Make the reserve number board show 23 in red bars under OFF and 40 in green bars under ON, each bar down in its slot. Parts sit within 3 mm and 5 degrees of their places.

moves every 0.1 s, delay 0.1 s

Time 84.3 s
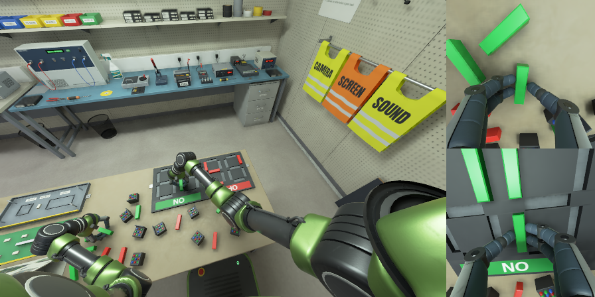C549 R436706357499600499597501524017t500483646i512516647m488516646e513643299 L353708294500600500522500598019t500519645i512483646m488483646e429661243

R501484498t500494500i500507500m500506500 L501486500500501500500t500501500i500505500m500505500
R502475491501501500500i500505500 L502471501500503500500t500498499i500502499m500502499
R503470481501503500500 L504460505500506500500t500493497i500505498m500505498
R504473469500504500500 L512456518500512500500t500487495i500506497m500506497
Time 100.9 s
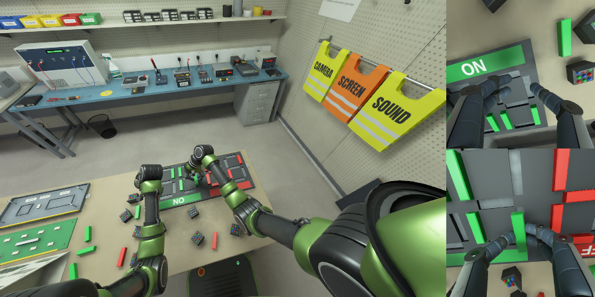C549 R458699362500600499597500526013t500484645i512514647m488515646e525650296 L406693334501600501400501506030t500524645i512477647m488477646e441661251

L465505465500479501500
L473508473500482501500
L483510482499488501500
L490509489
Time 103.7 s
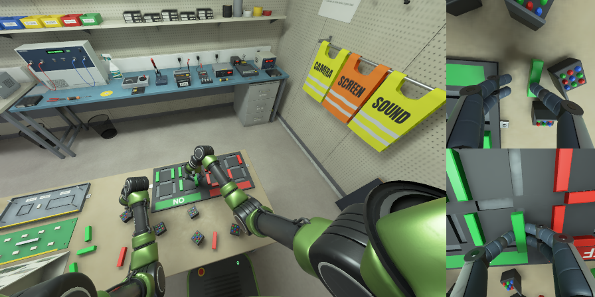C549 R458700363500600499596501526013t500484645i512514647m488515646e525650297 L390705323499600500403499475029t500524645i512477647m488477646e439662247

L497501516t500501501
L497501513
L499501508t500502501
L500500504
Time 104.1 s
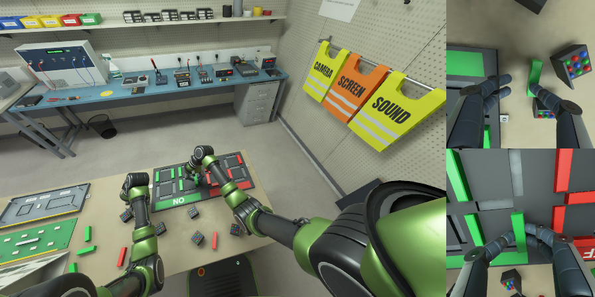C549 R458700363500600499597501526013t500484645i512514647m488515646e525650297 L389705328499600500403499475029t500523645i512477647m488477646e438661252

L501493501
L500485499t500502501
L496480498t500501500
L492482496
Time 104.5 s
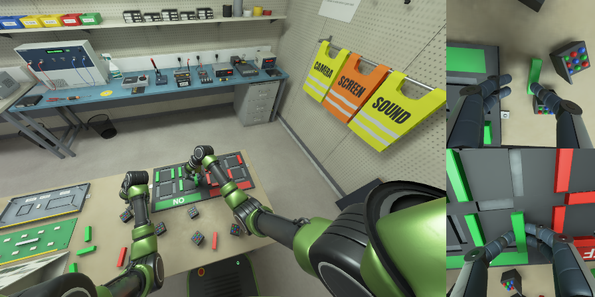C549 R458700362500600499597500526013t500484645i512514647m488515646e525650296 L389702328500600500403500476030t500525646i512477647m488477646e437660253

L488488494t500499499
L487494494
L489498495
L493499497
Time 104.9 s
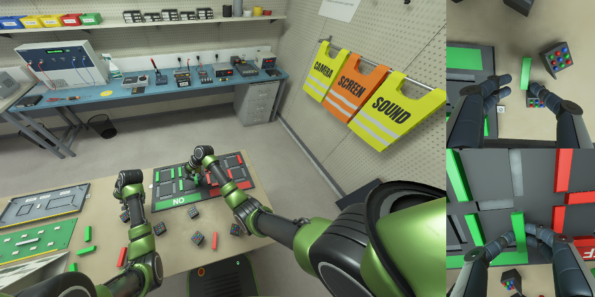C549 R458700362500600499597501526013t500484645i512514647m488515646e525650297 L385699327500600500403500476030t500524645i512477647m488477646e436660253

hold
hold
hold
R503505499501503500500 L498503499
R504511499501505500500 L496507499500499500500
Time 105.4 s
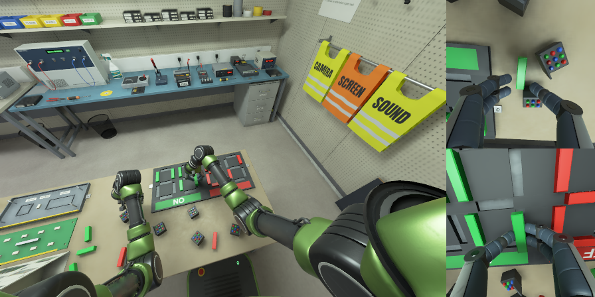C549 R458700362500600499597500526013t500484645i512514647m488515646e525650296 L383699326500600500403500476029t500524645i512477647m488477646e436660253

R503513499 L497513499
R502510499 L499517500
R501509500 L500520500t500497499i500503499m500503499
R501509499t500508497i500493497m500494498 L500519499t500497500i500503500m500503500
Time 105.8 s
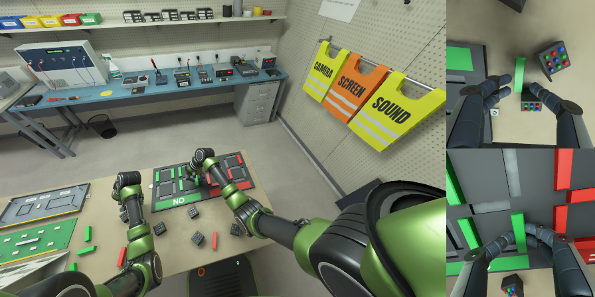C549 R459704362500600500598500522013t500484645i512514647m488515646e526650295 L382703326500600500403500475029t500524645i512477647m488477646e436660254

R501508499t500503499i500497499m500498499 L501514499t500496500i500504500m500504500
R501505499t500499500i500501500m500501500 L501508499t500497501i500504501m500504501
Rt500498500i500502500m500502500 Lt500496500i500504500m500504500
R501499499t500497500i500503500m500503500 L501500499t500496500i500505500m500505500
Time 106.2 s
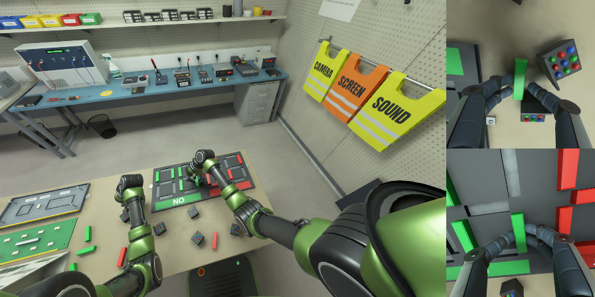C549 R459706362500600500598500522015t500483645i512515647m488516646e526651295 L382708326500600500403500475022t500520645i512481647m488481646e436660253

R501493499t500496500i500504500m500504500 L501494499t500495500i500505500m500505500
R502484497t500494500i500507500m500505500 L501486499t500496500i500505500m500505500
R505473488500501500500t500496500 L502472500500501500500t500499499i500502499m500501499
R510466476500503500500m500503501 L506460503500503500500t500494497i500505498m500504498
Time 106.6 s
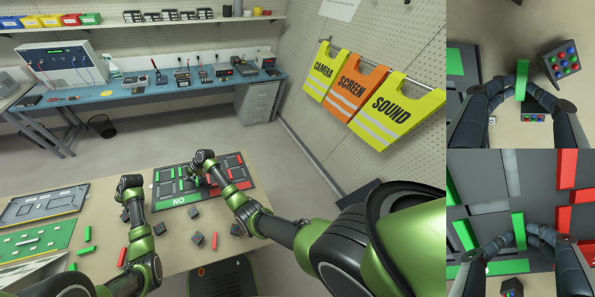C549 R459705362500600500598500522024t500479645i512519647m488520646e526651295 L382707326500600500403500475015t500517646i512484647m488485647e436660253

R516468459500505500500 L520456512500512500500t500490496i500508497m500507497
R522476446500505500500 L536460523500521500500t500488496i500508497m500508497
R525486438500506500500 L550474533500532500500t500489496i500509497m500509497
R526492436500506500500 L558486538500538500500i500509496
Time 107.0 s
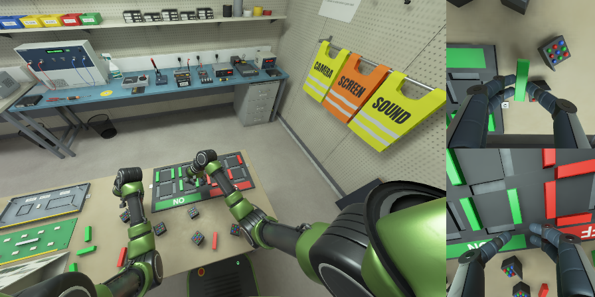C549 R464695351500600500598500518029t500477645i512523647m488523647e532656285 L387694330500600500401500486013t500515645i512485647m488485646e437660255

R525497436500506499500 L561496540500541500500
R525499435499505499500 L562499541500542500500
R525500435499505499500 L562500541500542500500
R525500435499506500500 L562500541501542499500
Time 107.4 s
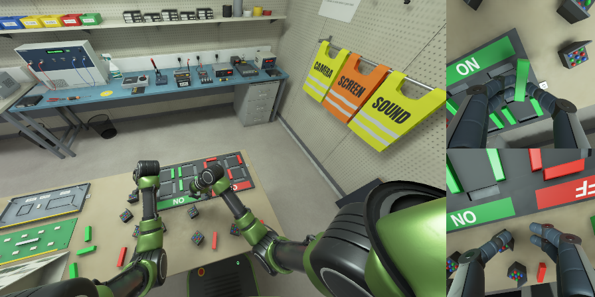C549 R472693330500600501599500511029t500477645i512523647m488523647e544661268 L406691344500600499405500532013t500515645i512485646m488485646e440660257

R525499435500506500500 L562501541501543499500
R525499436500506500500 L562502540501543499500
R525501437500506500500 L560506538501542499500
R523503440499506500500 L555510536501541499500
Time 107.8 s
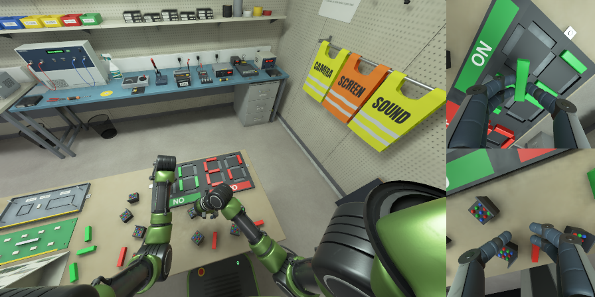C549 R481693308500600501600500504029t500477645i512523647m488523647e559662252 L427691358499600499432500574013t500515645i512485646m488485646e443658263

R520506448499505500500 L545515530501534499500
R516508458499505500500 L534519523501526499500
R511509471 L520519514501515499500
R506510482500502500500 L510516506
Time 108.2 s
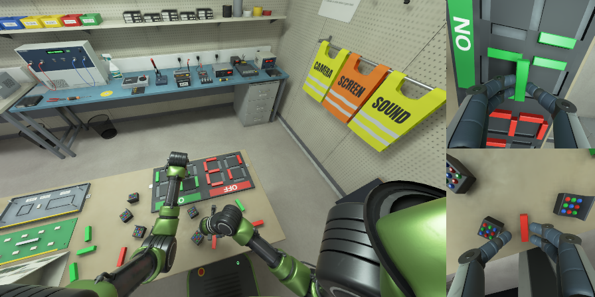C549 R487694291500600501600500498029t500477645i512523647m488523647e576658243 L442695369499600499465500594013t500515645i512485646m488485646e445657268

R503507492500501500500
L500504499
hold
hold
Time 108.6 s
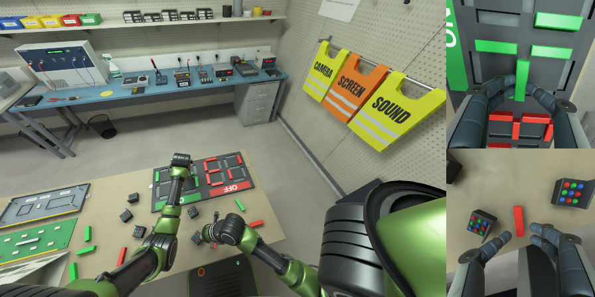C549 R490697285500600500600500495029t500477645i512523647m488523647e581656242 L446700371500600500474500597013t500515645i512485646m488485646e446656269

hold
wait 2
R498500498 L499499499
hold
hold
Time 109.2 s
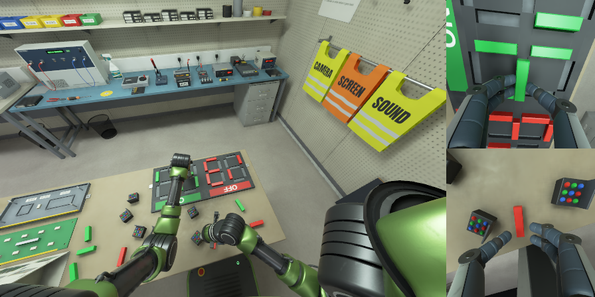C549 R490697285500600500600500495029t500477645i512523647m488523647e581656242 L446700371500600500474500597013t500515645i512485646m488485646e445656269

hold
hold
R499506498 L500507499
R499513496500501500500 L500514500500499500500
R499519496 L500518499
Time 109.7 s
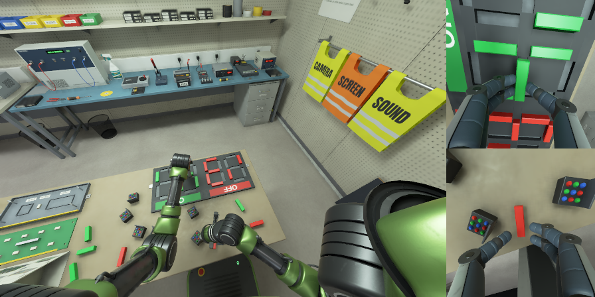C549 R489698285500600500600500495029t500477645i512523647m488523647e581656242 L446701371500600500474500597013t500515645i512485646m488485646e445656269

R500521497i500499500m500499500 L500516500t500492498i500507498m500507498
R500521498t500503499i500497499m500496499 L500511499t500497499i500502499m500502499
R500519499t500502501i500496500m500496500 L500506499t500501500i500499500m500499500
R500515499t500504501i500495500m500494500 L500502499t500502500i500498500m500498500
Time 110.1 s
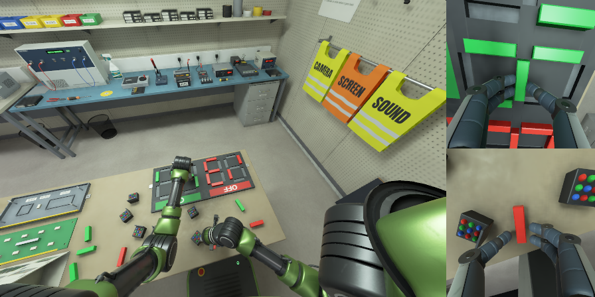C549 R489705284501600500600499494027t500478645i512521646m488521647e582656242 L446706372500600500473500596014t500516645i512485647m488484647e445657268

R500509499t500503501i500496500m500495500 Lt500503500i500497500m500497500
R500504499t500505500i500495500m500495500 L500493499t500504500i500496500m500496500
R500500499t500506500i500495500m500495500 L499486499t500506500i500495500m500495500
R500494499t500506500i500495500m500495500 L497478497500496500500i500495500
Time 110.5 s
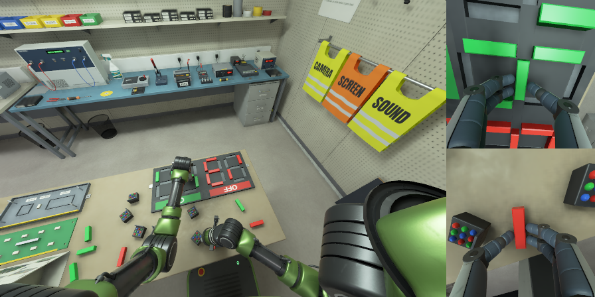C549 R489708284500600500600500494017t500482646i512516647m488515647e582656242 L446706371500600500473500596022t500520645i512481647m488481647e445657268

R500487499t500501500i500499500m500499500 L493474494500490500500i500497500m500497500
R501473500t500505497i500496498m500496498 L488474488500482500500
R504461503500502501500t500510495i500493497m500492496 L484478484500477500500
R517457514500506500500t500513494i500491496m500490496 L480483481500473500500
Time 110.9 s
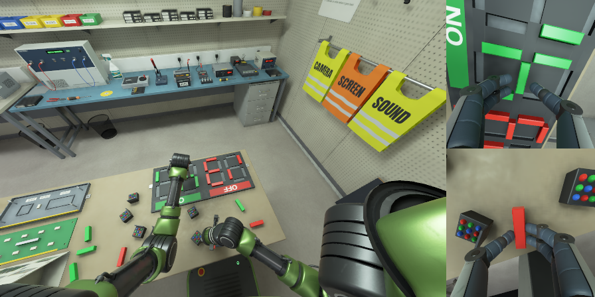C549 R489703284500600500600500494015t500483646i512515647m488514647e582656242 L443698369500600500461500592029t500524645i512477647m488478647e445657268

R532462527500511500500 L478487480499472500500
R545475538500515500500t500511496 L477490478499471501500
R552487544500518500500i500491497 L477492478499471501500
R555496546500520499500 L477494477500471501500
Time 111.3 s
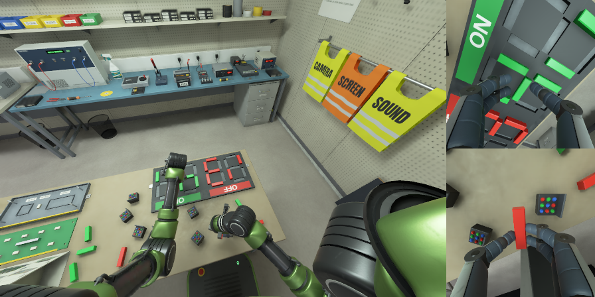C549 R500691294499600500598501482013t500484645i512515646m488514647e580655235 L436693362500600500433500574029t500524645i512477647m488477647e445657266

R557499547501521499500 L476495478500471500500
R557500548501521499500 L475497477500471500500
R557500549501521499500 L475498477499471500500
R557500549500520499500 L476498477499471500500
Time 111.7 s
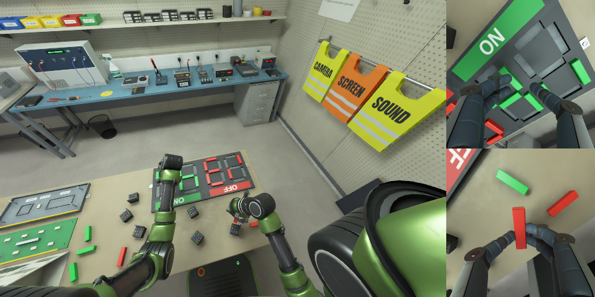C549 R519691311499600500591501458013t500484645i512515646m488514647e566655225 L428692355500600500412500547029t500524645i512477647m488477647e444658263

R557500549500520499500 L476498478499471500500
R558500548501521499500 L476498478500471501500
R558500548501521499500 L476498477500471501500
R558500548501521499500 L476498477499472501500
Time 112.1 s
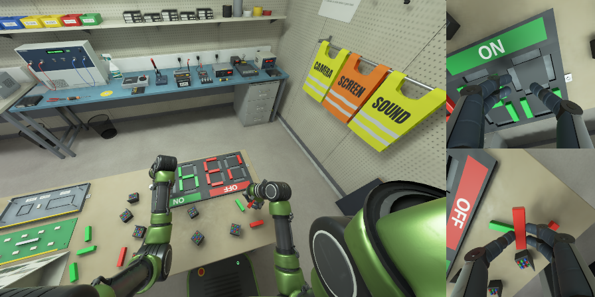C549 R538691327499600500578501438013t500484645i512515646m488514647e553658232 L419692347500600500401500514029t500524645i512477647m488477647e442659262

R557500548500521499500 L476498477499472500500
R557500549500521499500 L476498477499474500500
R557500549500521499500 L477498478500477500500
R557499549501520499500 L481499481500484500500
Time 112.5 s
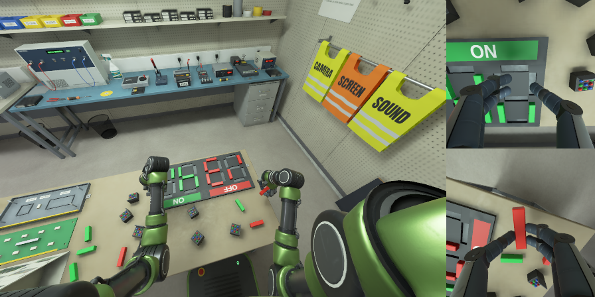C549 R557691344499600499561500421013t500484645i512515646m488514647e550662248 L411691339500600500402500482029t500524645i512477647m488477647e440659261

R557499548501520499500 L487499486500491500500
R557499548501521499500 L493499492
R557499548500521499500 L497499496
R557499549500521499500
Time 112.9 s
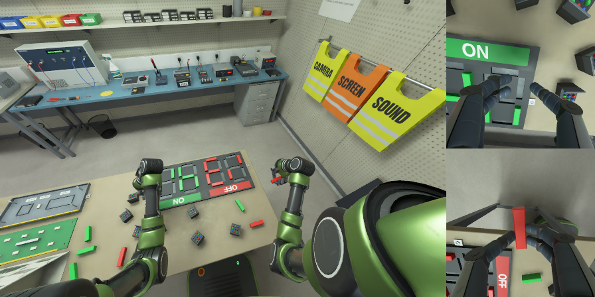C549 R576691360499600500540500408013t500484645i512515646m488514647e554662265 L407691335500600500404500471029t500524645i512477647m488477647e439659259

R556499549500521499500
R554499546501521499500
R551499543501520499500
R544499537501516499500
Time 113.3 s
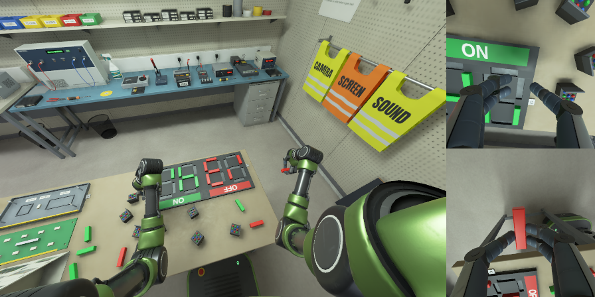C549 R595691377499600499516500401013t500484645i512515646m488514647e562658282 L407691335500600500404500471029t500524645i512477647m488477647e439659258

R535499531501512499500
R524499522501507499500
R515498514
R508498506
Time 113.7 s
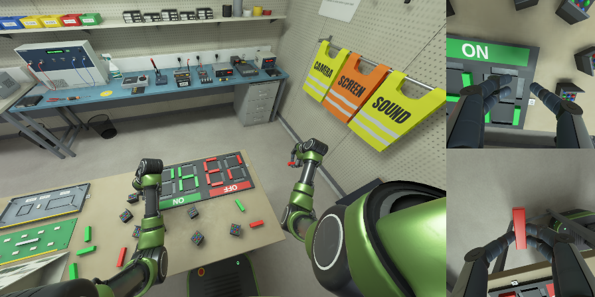C549 R606691386500600500503500400013t500484645i512515646m488514647e569654293 L407691335500600500404500471029t500524645i512477647m488477647e439659258

hold
hold
hold
B500501501
B500507505
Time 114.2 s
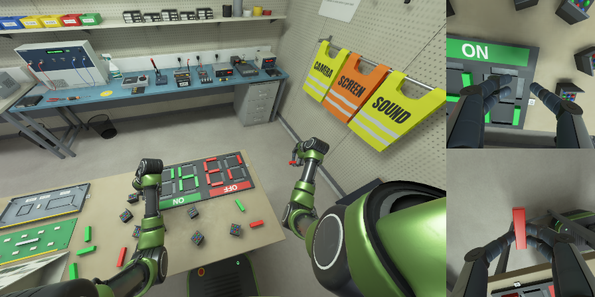C549 R608691388500600500503500400013t500484645i512515646m488514647e570653295 L407691335500600500404500471029t500524645i512477647m488477647e439659258

B499519512
B499534521
B498547529
B497556535
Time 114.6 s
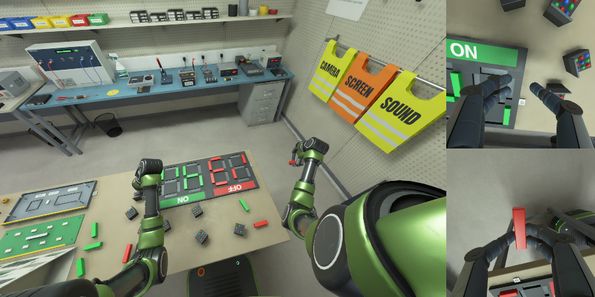C549 R606692388499600500503500400013t500484645i512515646m488514647e564653294 L405690334500600500404499471029t500524645i512477647m488477647e433659257

R496497499 B496561539
L501499498500500500500 B496563540
L503498499 B496562539
B497557536
